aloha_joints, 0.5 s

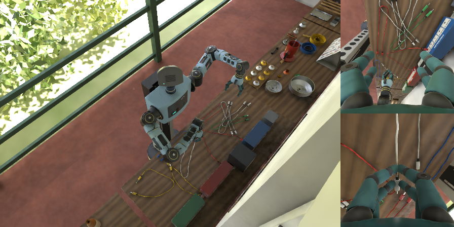R joints 66 15 -95 116 63 -93 -102, 289 15 902, 3 -4 -100, -92 -39 -1, 0, tips 19 -4 131, 19 6 132, -19 10 130, -19 -11 131. L joints 92 111 -72 122 115 -101 -154, 298 410 1136, 4 -26 -96, 99 17 0, 88, tips 19 52 131, 19 -52 131, -19 -52 131, -19 52 131. Torso joints 761. Base. Camera 775 -660 2594, -40 35 -85, 71 70 -5
[1.600, 1.932, -1.253, 2.128, 2.000, -1.759, -2.688, 0.79, 0.019, 0.052, 0.131, 0.019, -0.052, 0.131, -0.019, -0.052, 0.131, -0.019, 0.052, 0.131, 1.143, 0.266, -1.658, 2.016, 1.093, -1.618, -1.776, 0.00, 0.019, -0.004, 0.131, 0.019, 0.006, 0.132, -0.019, 0.010, 0.130, -0.019, -0.011, 0.131, 0.761, 0.000, 0.000, 0.000]

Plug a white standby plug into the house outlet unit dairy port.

[1.601, 1.931, -1.250, 2.133, 2.002, -1.760, -2.681, 0.79, 0.019, 0.051, 0.131, 0.019, -0.052, 0.131, -0.019, -0.053, 0.130, -0.019, 0.052, 0.131, 1.358, 0.328, -1.474, 2.004, 1.402, -1.726, -1.415, 0.00, 0.019, 0.016, 0.120, 0.019, -0.024, 0.113, -0.019, -0.016, 0.116, -0.019, 0.015, 0.116, 0.760, 0.000, 0.000, 0.000]
